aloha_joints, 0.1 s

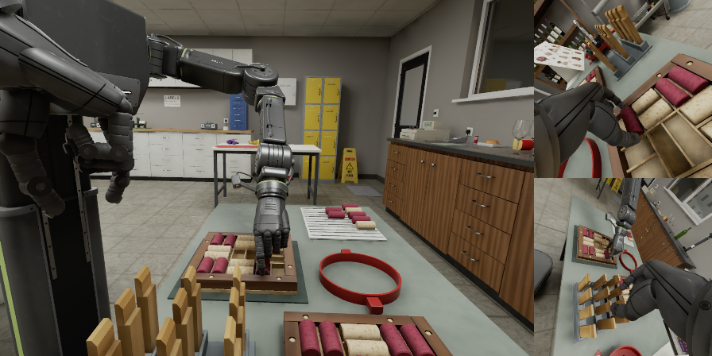R joints 86 79 -93 106 116 -57 -52, 452 -301 242, 0 0 -100, 34 94 0, 15, tips 12 20 104, 13 60 105, 5 36 62, -9 34 55, -18 32 50. L joints 80 21 -122 84 91 -17 -11, 489 -5 43, -1 0 -100, -31 95 0, 33, tips 12 -7 105, 13 -69 106, 5 -37 53, -9 -36 47, -18 -35 42. Torso joints 786. Base. Camera 652 -443 301, -33 92 -21, 94 34 2
[1.390, 0.365, -2.136, 1.465, 1.586, -0.291, -0.188, 0.41, 0.012, -0.007, 0.105, 0.013, -0.069, 0.106, 0.005, -0.037, 0.053, -0.009, -0.036, 0.047, -0.018, -0.035, 0.042, 1.494, 1.373, -1.629, 1.859, 2.020, -0.993, -0.912, 0.19, 0.012, 0.020, 0.104, 0.013, 0.060, 0.105, 0.005, 0.036, 0.062, -0.009, 0.034, 0.055, -0.018, 0.032, 0.050, 0.786, 0.000, 0.000, 0.000]

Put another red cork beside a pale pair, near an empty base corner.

[1.390, 0.365, -2.136, 1.465, 1.585, -0.290, -0.188, 0.47, 0.012, -0.005, 0.105, 0.013, -0.072, 0.106, 0.005, -0.037, 0.055, -0.009, -0.036, 0.048, -0.018, -0.035, 0.043, 1.494, 1.373, -1.629, 1.858, 2.020, -0.993, -0.912, 0.19, 0.013, 0.020, 0.104, 0.013, 0.060, 0.105, 0.005, 0.036, 0.062, -0.009, 0.034, 0.055, -0.017, 0.033, 0.049, 0.786, 0.000, 0.000, 0.000]
